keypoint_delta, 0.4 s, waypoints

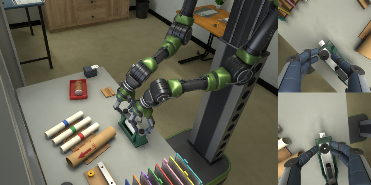R -14 824 868, 1 99 12, 90 -7 43, 31, tips 0 -25 145, 12 23 146, -12 23 147. L 65 822 740, 4 99 -12, -96 7 26, 31, tips 0 25 146, 12 -23 147, -12 -24 147. Base. Camera 921, 4 63 77, 100 -7 0

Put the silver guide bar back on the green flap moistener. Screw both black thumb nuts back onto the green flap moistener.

R500499499508500503493501498t500504500i500495500m500495500 L500501499509499498492501504t500495500i500505500m500506500 B500500500
